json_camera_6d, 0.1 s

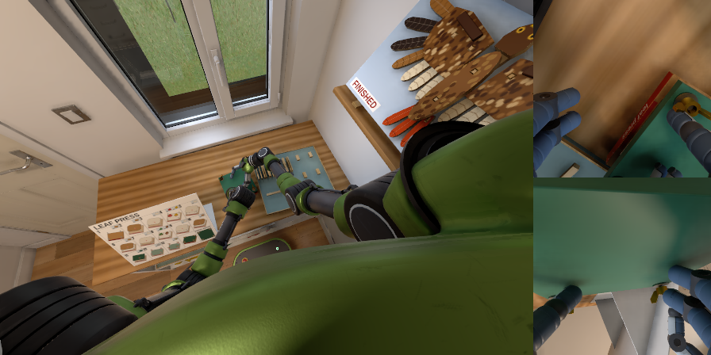R -166 24 989, -54 77 34, 66 63 -40, 74, tips 0 -45 145, 12 48 146, -12 44 147. L -141 138 922, 3 45 89, -79 -54 30, 77, tips 0 49 146, 12 -45 146, -12 -45 147. Base. Head -20 64. Camera 1771, 0 -43 -90
{"right": {"position": [-0.166, 0.024, 0.989], "rotation": [0.522, -0.007, 0.853, 0.662, 0.634, -0.401], "gripper": 0.074, "thumb": [0.000, -0.045, 0.145], "index": [0.012, 0.048, 0.146], "middle": [-0.012, 0.044, 0.147]}, "left": {"position": [-0.141, 0.138, 0.922], "rotation": [-0.617, 0.712, -0.335, -0.786, -0.541, 0.299], "gripper": 0.077, "thumb": [0.000, 0.049, 0.146], "index": [0.012, -0.045, 0.146], "middle": [-0.012, -0.045, 0.147]}, "base": [0.000, 0.000, 0.000], "head": [-0.343, 1.126]}

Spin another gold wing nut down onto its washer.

{"right": {"position": [-0.164, 0.034, 0.998], "rotation": [0.533, -0.017, 0.846, 0.664, 0.628, -0.406], "gripper": 0.073, "thumb": [0.000, -0.045, 0.145], "index": [0.012, 0.044, 0.147], "middle": [-0.012, 0.044, 0.147]}, "left": {"position": [-0.164, 0.151, 0.917], "rotation": [-0.613, 0.713, -0.340, -0.790, -0.535, 0.300], "gripper": 0.073, "thumb": [0.000, 0.045, 0.146], "index": [0.012, -0.045, 0.146], "middle": [-0.012, -0.045, 0.147]}, "base": [0.000, 0.000, 0.000], "head": [-0.342, 1.125]}
